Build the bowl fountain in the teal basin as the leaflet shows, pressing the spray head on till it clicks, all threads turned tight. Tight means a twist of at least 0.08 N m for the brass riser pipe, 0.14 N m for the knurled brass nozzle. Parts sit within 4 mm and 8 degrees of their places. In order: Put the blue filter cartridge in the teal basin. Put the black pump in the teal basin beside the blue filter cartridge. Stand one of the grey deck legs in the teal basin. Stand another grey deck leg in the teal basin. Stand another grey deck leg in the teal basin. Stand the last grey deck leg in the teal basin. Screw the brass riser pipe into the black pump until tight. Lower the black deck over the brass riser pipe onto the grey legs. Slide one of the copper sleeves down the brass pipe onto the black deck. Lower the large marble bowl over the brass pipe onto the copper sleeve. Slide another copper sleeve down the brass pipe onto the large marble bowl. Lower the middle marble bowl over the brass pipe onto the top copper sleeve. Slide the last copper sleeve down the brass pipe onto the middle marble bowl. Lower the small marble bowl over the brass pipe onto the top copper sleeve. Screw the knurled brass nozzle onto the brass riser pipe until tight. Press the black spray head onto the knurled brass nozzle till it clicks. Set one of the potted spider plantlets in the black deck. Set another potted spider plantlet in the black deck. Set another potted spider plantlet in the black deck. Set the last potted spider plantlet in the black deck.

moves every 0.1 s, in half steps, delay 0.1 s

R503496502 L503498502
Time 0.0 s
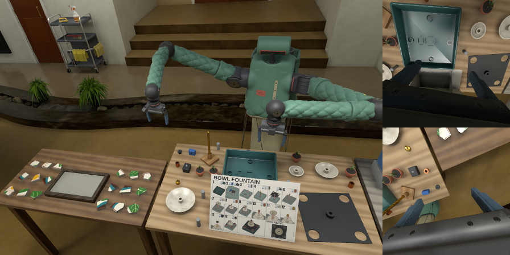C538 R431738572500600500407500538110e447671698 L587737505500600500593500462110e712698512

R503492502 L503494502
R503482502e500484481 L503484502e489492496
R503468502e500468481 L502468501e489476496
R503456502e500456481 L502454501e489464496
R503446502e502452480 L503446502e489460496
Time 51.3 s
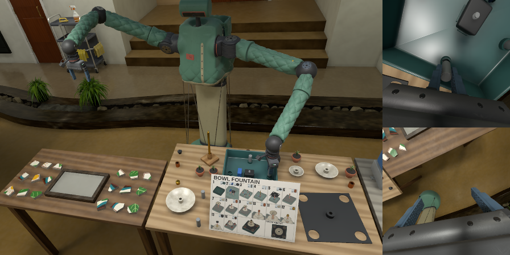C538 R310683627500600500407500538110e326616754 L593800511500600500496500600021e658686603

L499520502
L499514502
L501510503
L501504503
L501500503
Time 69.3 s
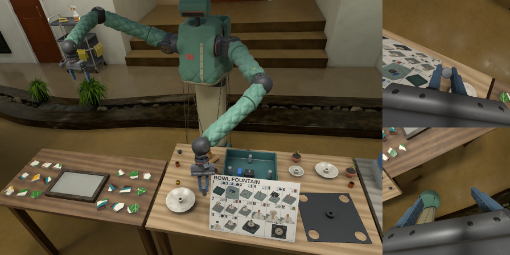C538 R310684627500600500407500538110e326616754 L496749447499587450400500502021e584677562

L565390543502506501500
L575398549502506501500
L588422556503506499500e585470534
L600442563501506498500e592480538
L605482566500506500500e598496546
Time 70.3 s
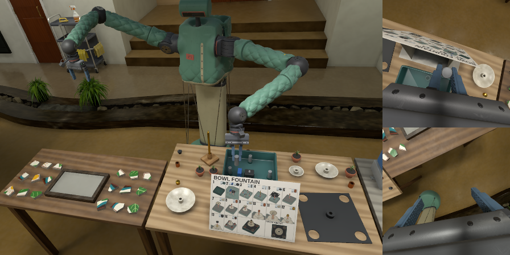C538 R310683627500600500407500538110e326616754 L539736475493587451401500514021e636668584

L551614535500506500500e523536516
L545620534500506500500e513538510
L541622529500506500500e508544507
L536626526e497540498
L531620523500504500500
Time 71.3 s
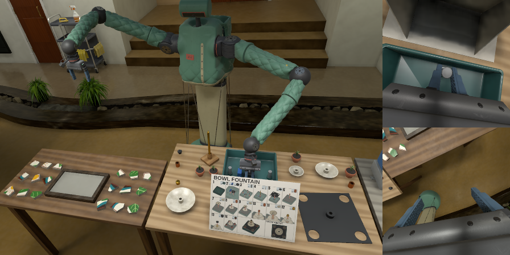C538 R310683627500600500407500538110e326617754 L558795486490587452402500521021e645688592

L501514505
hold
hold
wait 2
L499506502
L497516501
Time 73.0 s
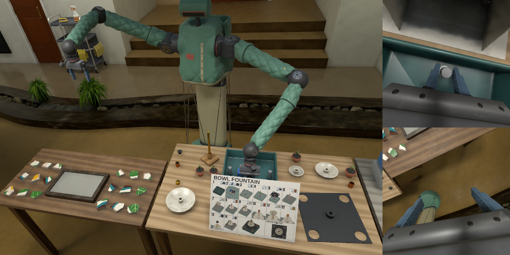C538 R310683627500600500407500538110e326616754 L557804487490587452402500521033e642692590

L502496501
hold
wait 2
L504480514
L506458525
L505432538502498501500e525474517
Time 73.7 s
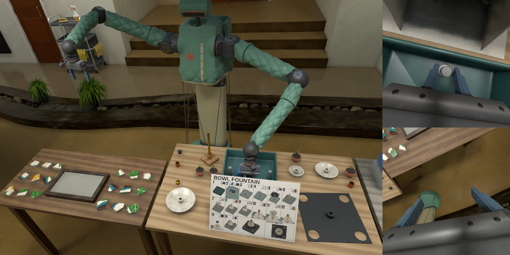C538 R310684627500600500407500538110e326616754 L558802488490587452402500521033e643691590

L500416551505494499505e525466517
L486402564510490499500e520466514
L469400572515486497500e509470505
L453404579520482498500e493468491
L442414582522480499500
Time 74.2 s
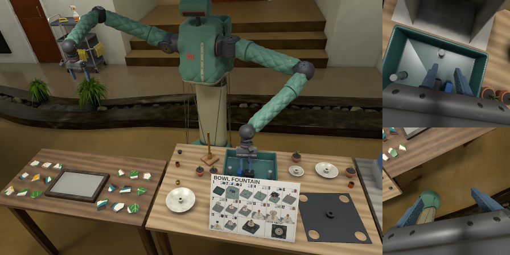C538 R310683628500600500407500538110e326616754 L554779503494591458401500513038e652683597

L435420587524478498500
L430430591524476498500
L421434595525476501500e454480459
L421440595525476501500
L417446597524476503500
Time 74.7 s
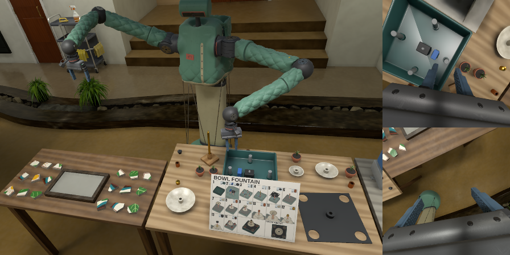C538 R310684627500600500407500538110e326616754 L536761526501597477400499493038e648677593

L416452599524476503500
Re501492479 L414460598523480504500e442488457
L418468596520482505500e441486458
L430476584516486505500
L442484568511490502500
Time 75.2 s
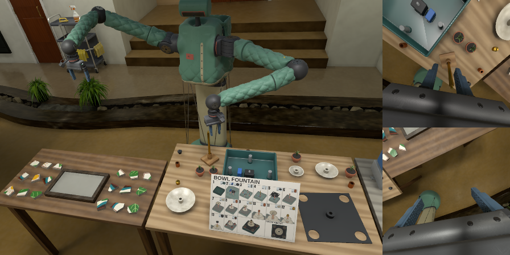C538 R310683627500600500407500538110e326616754 L514750551501600495403500474038e636673584

L463492548506494501500
L477494531505496503500
L491498516503498502500
L499498506
hold
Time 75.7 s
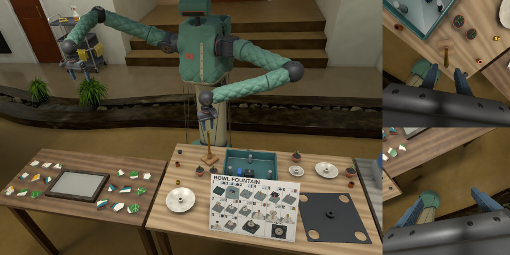C538 R310684627500600500407500538110e326616754 L506749560500600500405500470038e630673580

hold
L502514501
L502532501
L503546502
L503550502
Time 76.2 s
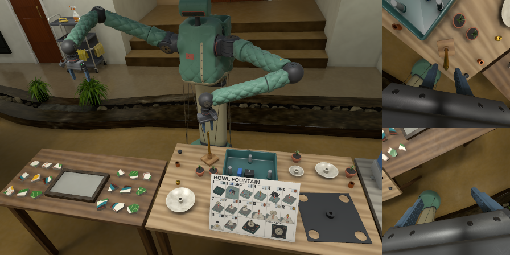C538 R310684627500600500407500538110e326616754 L506753560500600500405500470038e629674580

L502546501e484520491
L502536501e484514491
L502526501e486512492
L503518502e490512494
L503508502e490506494
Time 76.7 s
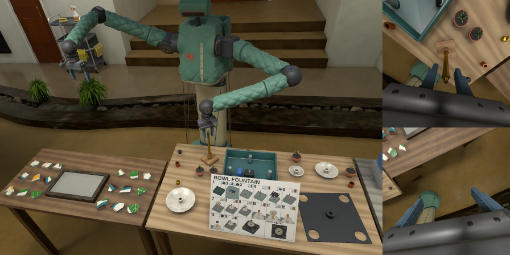C538 R310684627500600500407500538110e326616754 L506764560500600500405500470038e628679579

hold
hold
L503498502500500500470
hold
hold
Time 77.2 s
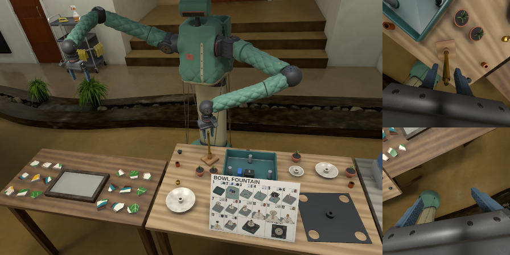C538 R310684627500600500407500538110e326616754 L506765560500600500405500470029e628679579

L502498501
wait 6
L503498502
hold
hold
L503480502
L503458502
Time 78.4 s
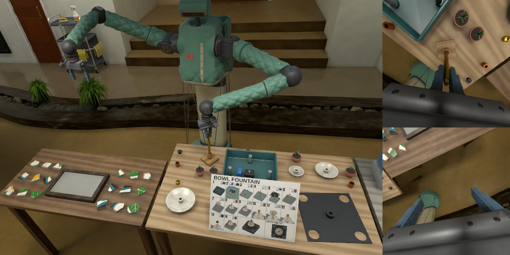C538 R310684627500600500407500538110e326616754 L506765560500600500405500470013e628679579

L503436502
L504426500
L508416498500492500500e503468502
L518414490500484500500e510466506
L545424471500470500500e527474518
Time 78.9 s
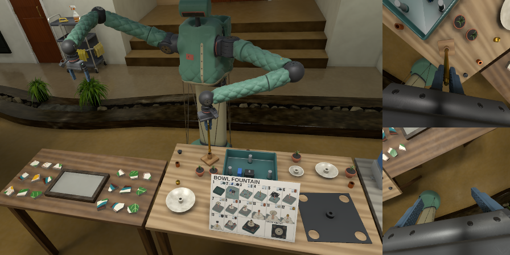C538 R310684627500600500407500538110e326616754 L507747559500600500406500466013e630673580

L571440451500456500500e541482529
L593464437500444500500e550494537
L600484429500438500500e552506538
L603500428500432500500e542506534
L603514428500428500500
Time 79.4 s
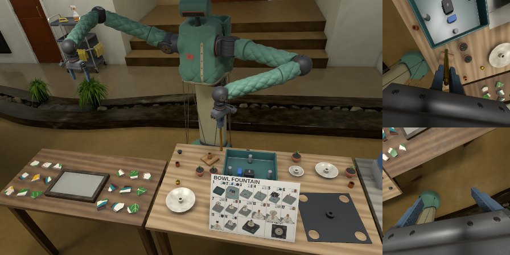C538 R310683627500600500407500538110e326616754 L528736544500600500430500428013e644669590

L601524427500430500500
L598528428498432499500
L595538433498438499500e517514515
L587540440498448499500e513508513
L573538450500460500500
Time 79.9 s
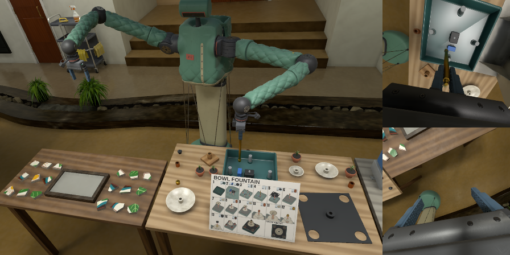C538 R310683627500600500407500538110e326617754 L553744526500600501483501401013e654673599

L560536461500470500500
L537520473498482499500
L524514484498490499500
hold
L502498501
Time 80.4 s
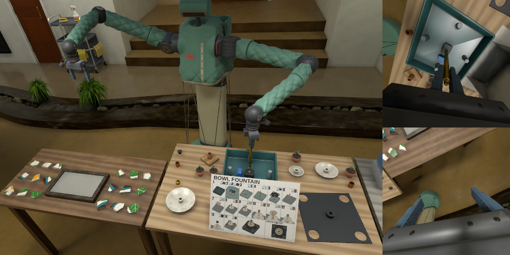C538 R310683627500600500407500538110e326616754 L564752517500600500504500400013e657675602

hold
L501496503
hold
hold
L499496502
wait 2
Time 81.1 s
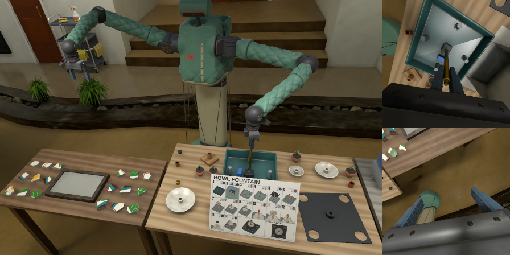C538 R310683627500600500407500538110e326616754 L564752517500600500504500400013e657675602

hold
L498504503
L496512502
L499516502
L499514502
L501510503
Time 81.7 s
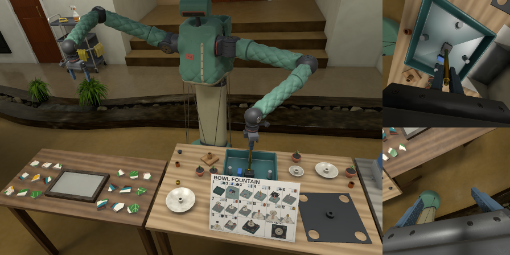C538 R310683627500600500407500538110e326616754 L564755517500600500504500400013e656676601

L501510503
hold
hold
hold
hold
L501498503500546500500
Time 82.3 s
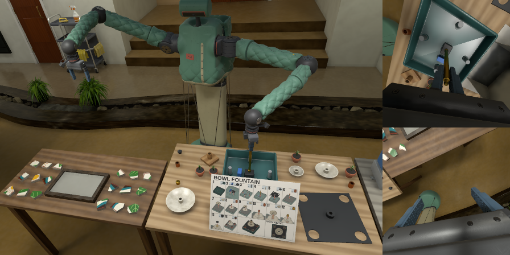C538 R310683627500600500407500538110e326616754 L564757517500600500504500400013e656676601

L501500503500590500500e489496487
L502500501500610500500
L502500501500612500500
L499500502498612499500
L499500502498612499500e491498488
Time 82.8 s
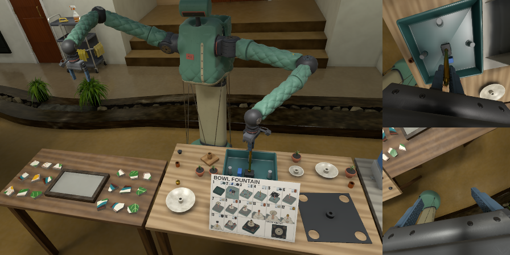C538 R310683627500600500407500538110e326616754 L564757517500600500429500429013e656676601

L502500501499612502500
L502500501499614502500
L501500503499612502500
L499498502497612501500e491498488
L499500502499612502500
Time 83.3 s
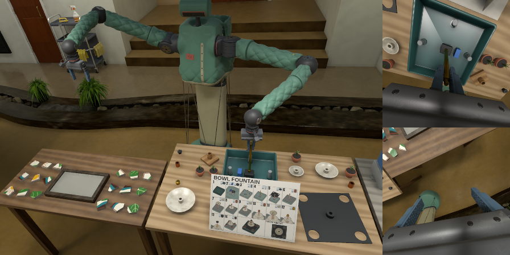C538 R310683627500600500407500538110e326616753 L564757517500600500403500523013e656676601

L499500502499614502500
L499500502499614502500
L499500502499614502500e492500490
L501500503499614502500
L501500503499614502500
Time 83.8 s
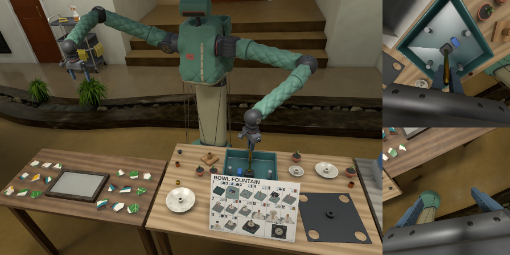C538 R310683627500600500407500538110e326616753 L563757517500600500470500595013e656676601

L501500503500612500500e490502489
L499500502500614500500
L501500503500612500500
L501500503499614502500e492500490
L501500503499610502500
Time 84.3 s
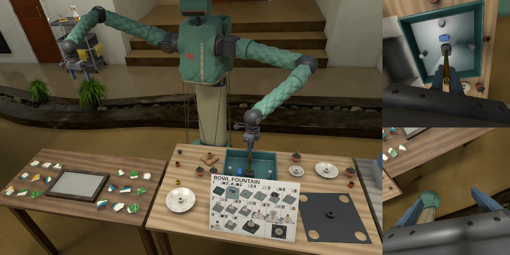C538 R310684627500600500407500538110e326616753 L563757517500600500565500576013e656676601

L501500503499612502500
Re502494480 L501500503499612502500e490500489
L501500503499610502510
L499500502499576502507
L499500502499534502500
